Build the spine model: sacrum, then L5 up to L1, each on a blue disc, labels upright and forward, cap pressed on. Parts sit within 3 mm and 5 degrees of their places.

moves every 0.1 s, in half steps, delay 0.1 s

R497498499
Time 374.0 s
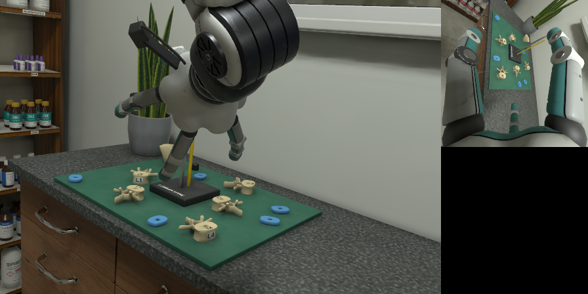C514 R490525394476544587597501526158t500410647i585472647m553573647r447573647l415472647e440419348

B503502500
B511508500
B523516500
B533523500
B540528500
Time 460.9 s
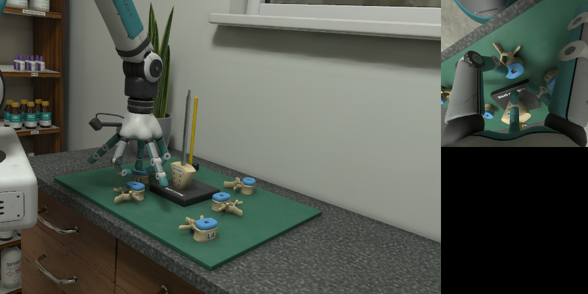C514 R458575482500600500553500585044t500470633i613463629m518524633r482524633l388464630e421440420

R501436497
R501444497
R499456498
R499472498
hold
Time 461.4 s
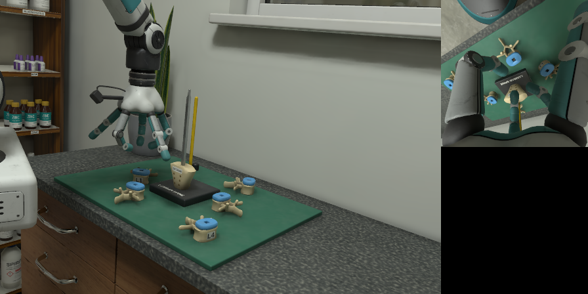C514 R458563482500600500553500585044t500470633i613463629m518524633r482524633l388464630e417438413

hold
hold
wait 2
Rt500493506i496501503m504506506r496506506l502501502
Rt500479513i488504509m515521514r485521514l511504508
Rt500457515i480507513m525535515r475534515l520506513
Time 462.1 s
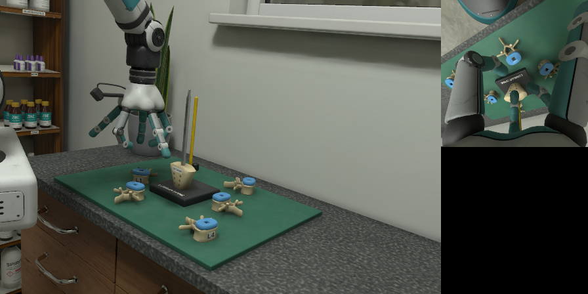C514 R458562482500600500553500585047t500468634i611464631m518525634r482526634l389464631e417438412

Rt500455508i479507513m529540507r471540507l522507513
Rt500465501i484505509m519526501r481526501l514505507
Rt500481497m511515497r489516497l505502501
hold
hold
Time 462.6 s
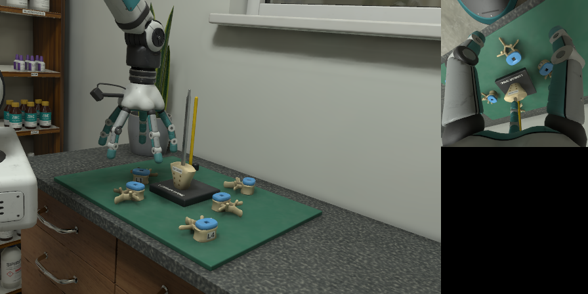C514 R458562482500600500553500585156t500413648i587472646m550569648r450570648l416473649e417438412

R492496502t500504500i498501500m500499500r500499500l500500498
R483494511498502501500t500510500i495502500m497496500r503495500l504501499
R473494526t500513500i492503500m495493500r505493500l507502500
R467496540496504502500t500510500i491503500m494492500r506492500l509503500
R465496554496506500500t500507500i490503500m494492500r506492500l509503500
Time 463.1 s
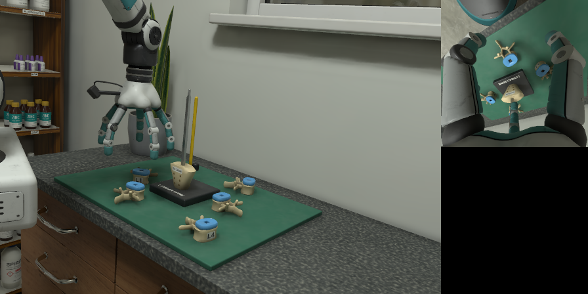C514 R454562486500600498554502584145t500422647i578475647m548566647r452566647l421475647e416438415

R469502566496506500500t500504500i490503500m494492500r506492500l510503500
R481508571494508501500t500504500i490503500m494491500r506492500l510503500
R493516573494508501500t500504500i490503500m494491500r506491500l510503500
R506526571494508501500t500506500i490503500m494491500r506491500l510503500
R516532566493508499500t500507500i491503500m498497500r505493500l509503500
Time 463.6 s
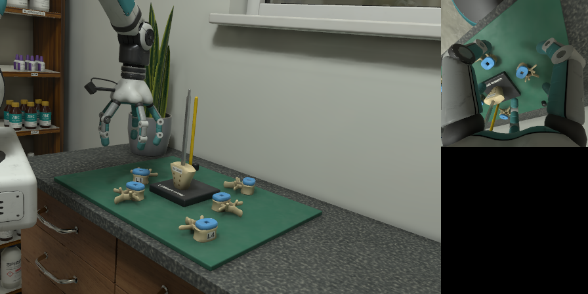C514 R448563503499600493559506580121t500430647i565479647m540554647r460555647l435479647e419443429

R526538554495508498500t500507500i497501500m497497500r502497500l504501500
R531544542496506500500m500500499r500500499l500500499
R528544528497506499500t500504500i489504499m492489499r507490499l511504499
R523538517497504499500t500498500i499500500m499499500r501499500l501500500
R513526507t500501500i500500499l499500500
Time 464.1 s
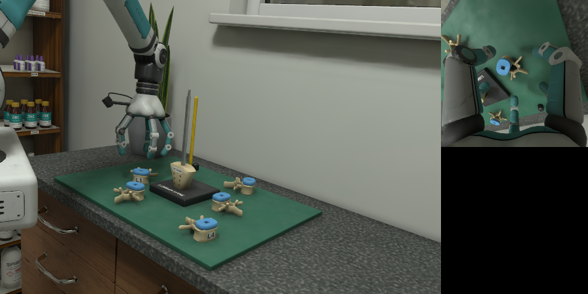C514 R455575517499599486564511576103t500439647i556482647m535548646r466547646l444482646e426455446

R506516499t500503500i499500500m499499500r501499500l501500500
Rt500503500i502499500m501501500r499502500l499500500
hold
hold
R501506497i501500500r499501500
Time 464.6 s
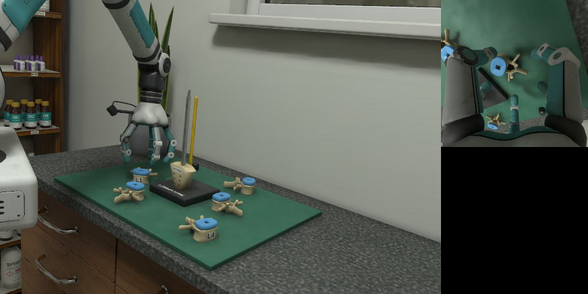C514 R457579518499599486565512575101t500441647i556482647m534547647r466547647l445482647e427458449

R502514499502502499500
R502524499
R501528497
R501522497
R499510498
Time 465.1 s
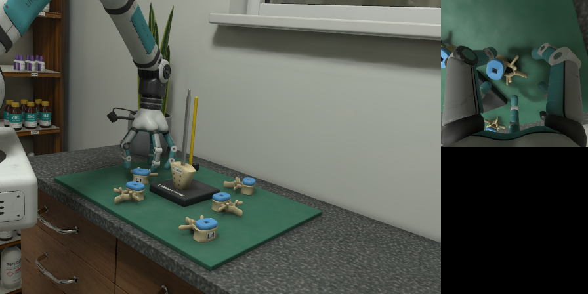C514 R457584519499599486566511575102t500441647i556482647m535547647r465548647l445482647e428460451

R499504498
R498500496
hold
Rt500502500i498500500m499499500r501499500l502500500
Rt500505500i495502500m497496500r503496500l505501500
Rt500508500i492503500m495493500r505493500l508503500
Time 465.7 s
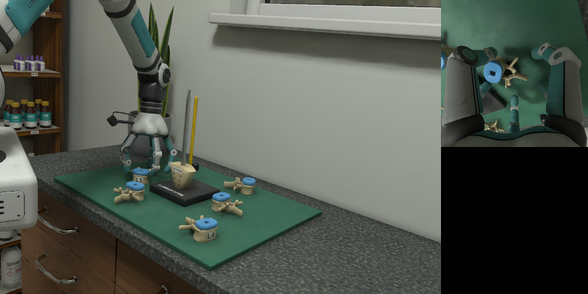C514 R457586519499599486566511575102t500441647i556482647m535547647r466548647l445482647e428461452

Rt500510500i490503500m494491500r506491500l510503500
Rt500511500i489503500m493491500r507491500l511504500
Ri489503500m493491500r507491500l507502500
Rt500498500i489504500m493491500r507490500l499498500
Ri489504500m493491500r507490500
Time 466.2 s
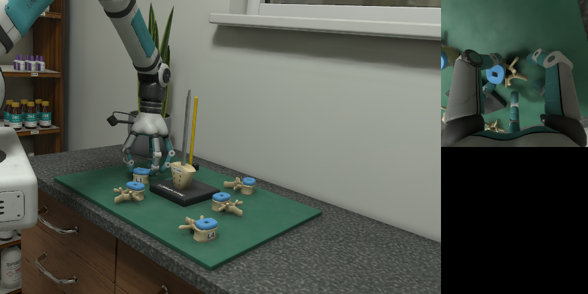C514 R457586519499599486566511575073t500453647i541486647m525535647r475535647l454488647e428461452

Rt500506499i498501499m499498499r501498499l507499499
Rt500510498i499501498m499499498r501499498l510503498
Ri500500498
Rt500507499i498500499m499499499r501499499l510500498
Rl510497499
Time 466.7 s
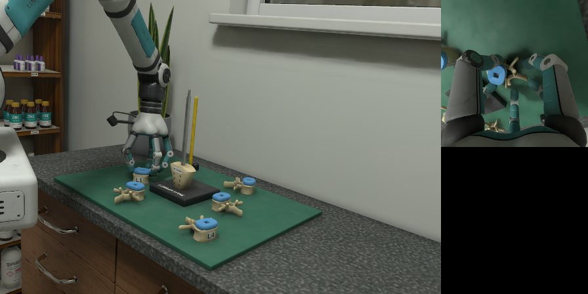C514 R457586519499599486566511575062t500455646i535489645m521529645r479529645l455491646e428461452

Rl509496499
hold
hold
R499494498
R499488498l509495499
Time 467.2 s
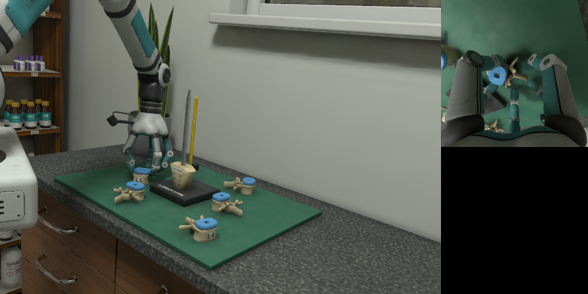C514 R457586519499599486566511575061t500456647i533489645m521529645r479529645l456491646e428461452

R499474498500498500500
R500458496500496500500
R502438495500488500500
R503424492500478500500
R503412492500464500500
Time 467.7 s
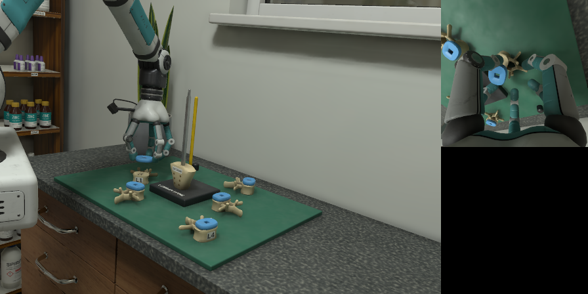C514 R458573518500599486558511580061t500456647i533489645m521529645r479529645l456491646e426455446

R504406487500452500500l509494499
R507406483500444500500
R510410481500440500500
R513416477500440500500
R513420473498438501500
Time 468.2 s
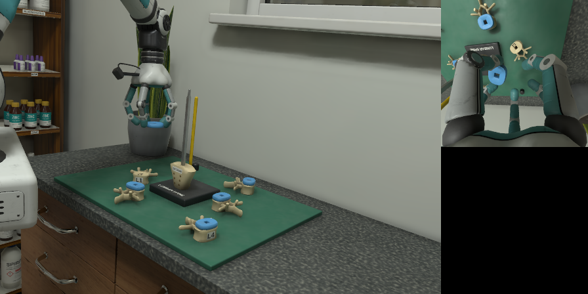C514 R460549514507599489511510599061t500455647i533489645m521529645r479529645l456491647e421446434

R514424470497438499500
R516428469499440498500
R519432467500440500500
R520438465500438500500
R520444465500438500500
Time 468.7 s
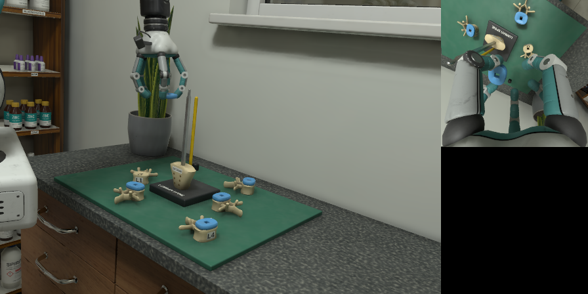C514 R465530507512599494454511588061t500455647i533489645m521529645r479529645l456491647e417440420

R522450464499438498500
R522456464499438498500
R521462462500438500500
R521468462500440500500
R521474462499440498500
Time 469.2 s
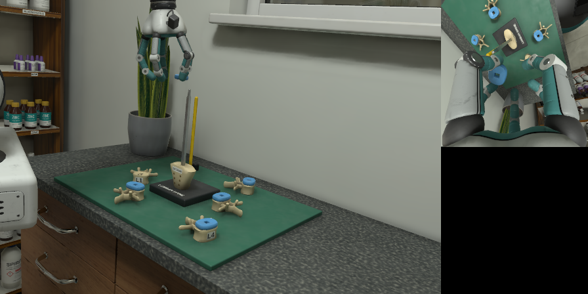C514 R471520498514599501416511553061t500455647i533489645m521529645r479529645l456491647e415437411

R522482464497438499500
R520490465498438501500
R519502467500444500500
R518510470502450499500
R516516474500460500500
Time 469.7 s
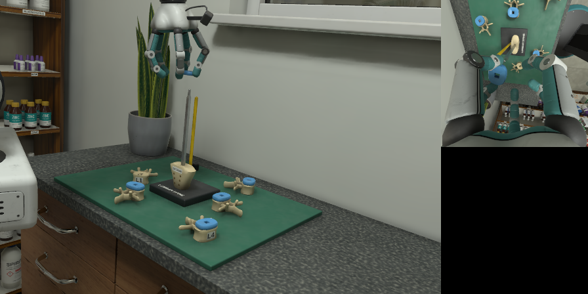C514 R477518489511599509401511497061t500455647i533489645m521529645r479529645l456491647e412436403

R511518478499472498500
R504518487499486498500
R503512492
R502506495500498500500
hold
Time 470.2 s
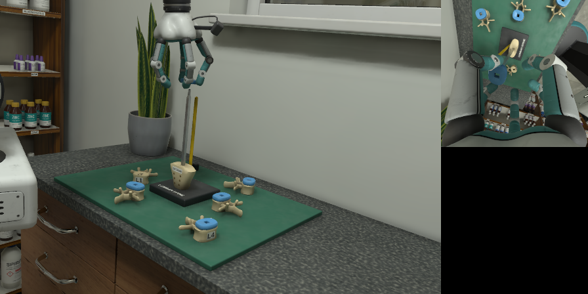C514 R479522487510599509402512484061t500455647i533489645m521529645r479529645l456491647e412435402

hold
R499502498503502501500
R499508498504502500500
R501510497506502499500
R501508497506502499500
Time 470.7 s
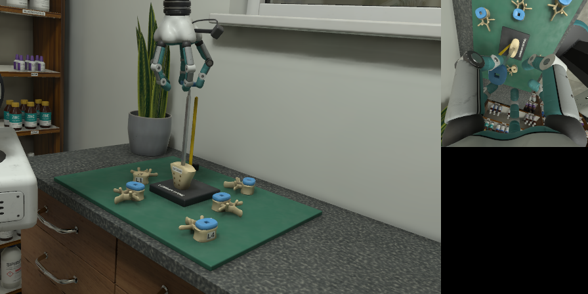C514 R479524487510599511402512484061t500455647i533489645m521529645r479529645l456491647e412435402

hold
hold
R499498498
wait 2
R501500497
R501502497498500501500
R499508498
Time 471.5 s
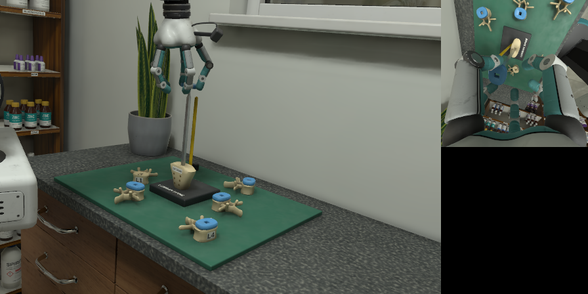C514 R479525487511599513402513485061t500455647i533489645m521529645r479529645l456491647e412435401

R499512498
R498518496
R500524496
R501530497
R498534496504500498500
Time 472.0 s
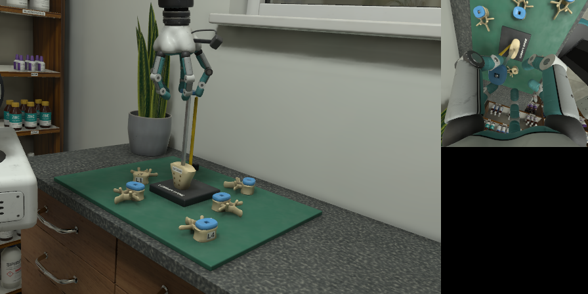C514 R479529487510599513402512485061t500455647i533489645m521529645r479529645l456491647e413436403

R498538496506500495500
R498538496508500494500
R498540496510500493500
R500540496511500490500
R500540496512500489500
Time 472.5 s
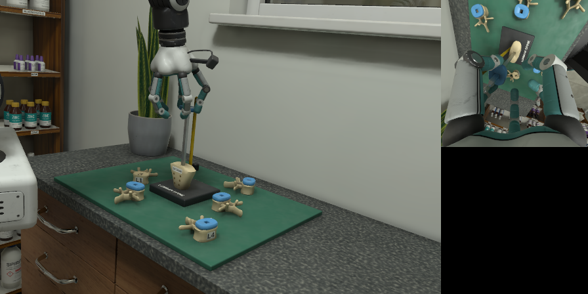C514 R479540487514597518402517486061t500455647i533489645m521529645r479529645l456491647e413436403

R498540496512500489500
R498542496509500491500
R499546498506500495500
R501552497504500495500
R501556497
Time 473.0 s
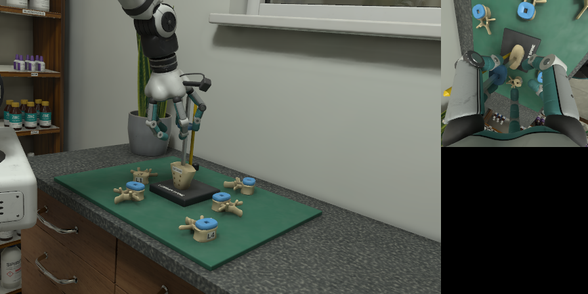C514 R479552487522594526404526488061t500455647i533489645m521529645r479529645l456491647e414436404

R499558498
R501556497
R500552496
R501546497
R499534498
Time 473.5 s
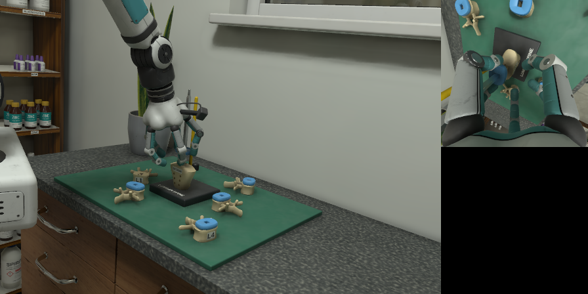C514 R479569487523593527405527488061t500455647i533489645m521529645r479529645l456491647e421439414

R499522498
R499512498
R501506497
hold
hold
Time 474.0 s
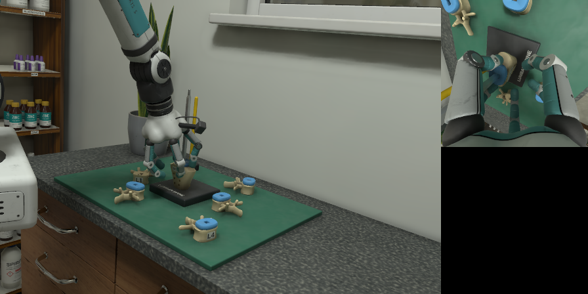C514 R479574487523593527405527488061t500456647i533489645m521529645r479529645l456491647e423440416

Rt500504499l507496499
Rt500501500l502499500
Rt500499500l499500500
Ri501500500m501501500r499501500
Rt500499500i502499500l499498500
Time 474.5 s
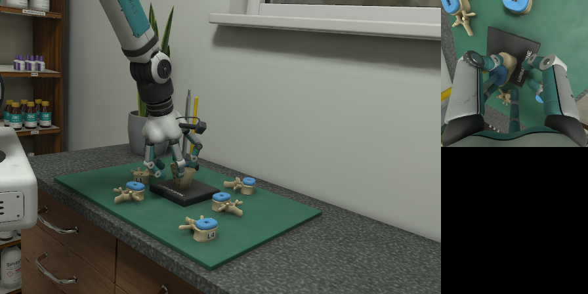C514 R479574487523593527405527488061t500455647i533489645m521529645r479529645l455492647e423440416

Rt500499500m501502500r499502500l499498500
R498498496t500497500i504499500m502503500r498503500l497497500
Rt500493500i509497501m506508501r494508501l494495500
Rt500490500i514496501m509512501r491512501l492492500
Rt500490500i516495501m509513501r490513501l492493500
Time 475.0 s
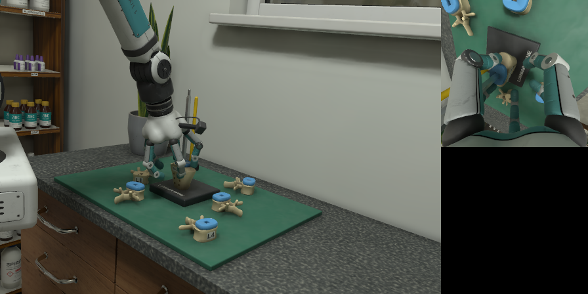C514 R479574487523593527405527488070t500451647i538487645m524533645r477533645l451489647e423440416

Rt500495500m507509501l495496500
Rt500499500l499498500
Rl501500500
hold
Rl501500500
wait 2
R495498496
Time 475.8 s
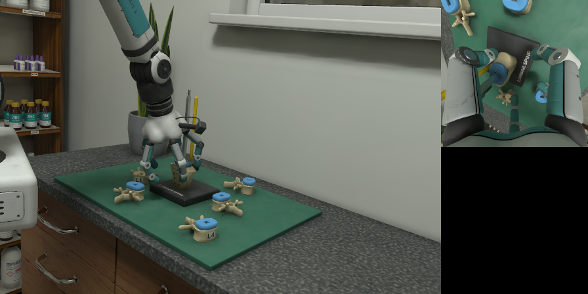C514 R479574487523593527405527488097t500443647i553482646m533545647r467545646l445482647e423440416

R492496493
R484492483
R479488473t500499500i502500501m501502500r499502501l499499500
R476484458501504502500t500495500i506498501m503505500r497505501l496498500
R477482447503512505500t500493500i507498500m505506500r496506500l493498500
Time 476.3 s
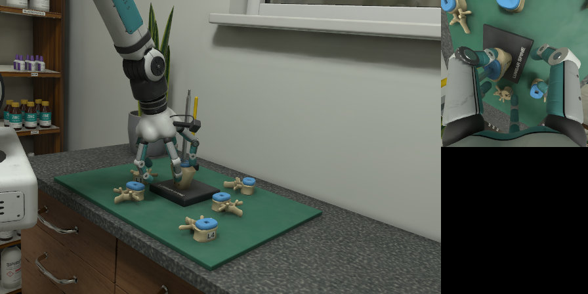C514 R475572483523593527405527488099t500442647i555482647m534546647r466547647l445482647e420438413

R487482441505524509500m504505500
R498484440506536512500
R509486448508548516500
R515488456507556519500r499501500
R521492462508560520500
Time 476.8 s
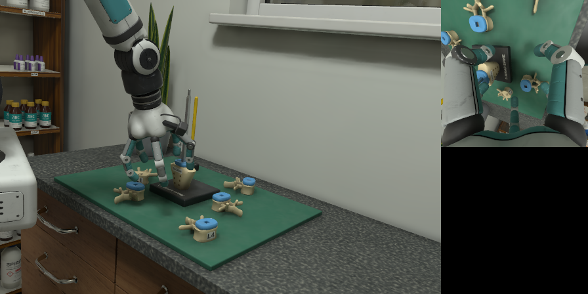C514 R474568469522594526404516521112t500436647i561480647m538552647r463552647l439480647e413436402

R526492468507560519500
R532492474507560519500
R535494477507560519500
R538494482507562517500
R540496486506562515500
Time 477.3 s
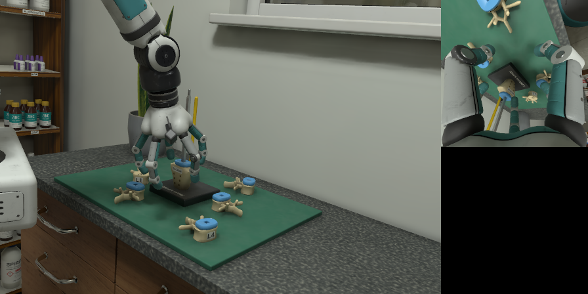C514 R482567461517596521430497571113t500436647i561480646m538552647r462552647l439480647e414436401

R541496492506562515500
R543498496507562517500
R547498500506562515500
R549498504505562513500
R549500508505562513500
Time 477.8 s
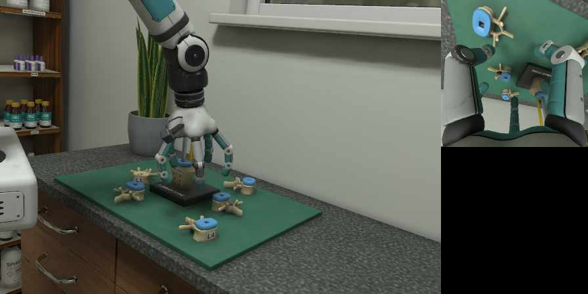C514 R494566461514598517483486597113t500436647i561480646m538552647r462552647l439480647e422437405

R548500511505562513500
R549502515505562513500
R550502519504564512500
R550504521504564512500
R549504524504564512500
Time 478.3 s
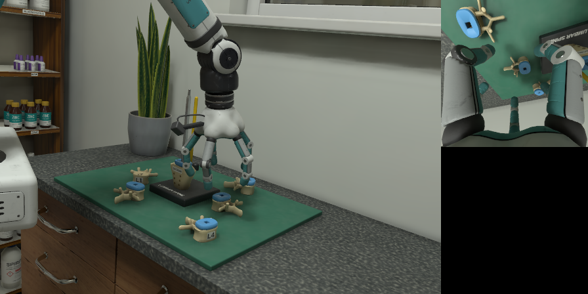C514 R508567465511599513542484589113t500436647i561480646m538552647r462552647l439480647e433441412

R548504527503564510500
R547504530502562508500
R547506534502562508500
R545508535501564511500
R543508539500564509500
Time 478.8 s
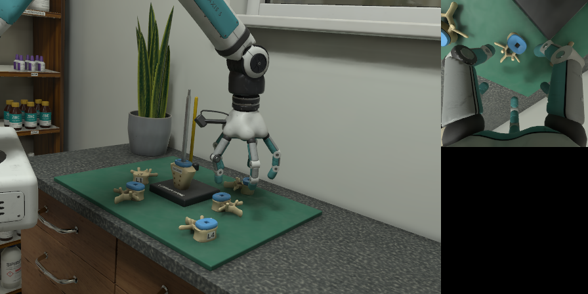C514 R521569474508599509586489549113t500436647i561480646m538552647r462552647l439480647e445449420

R541508540501564506500
R538510543501564506500
R535510545499564507500
R531512547499564507500
R528512549500564504500
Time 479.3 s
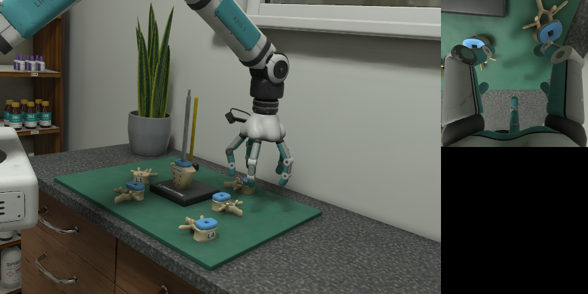C514 R533573488503600504599497485113t500436647i561480646m538552647r462552647l439480647e457463432

R524512551498564505500
R520512551498564505500
R516516552499558503500
R513520554498548501500
R508522545498534501500
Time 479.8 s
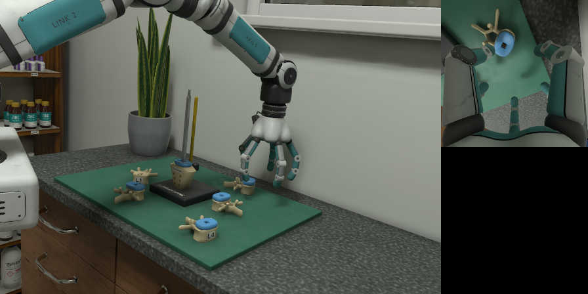C514 R538577503501600500576500435113t500436647i561480646m538552647r462552647l439480647e464478442

R502520535501522502500
R501514520501512502500
R500510509
hold
hold
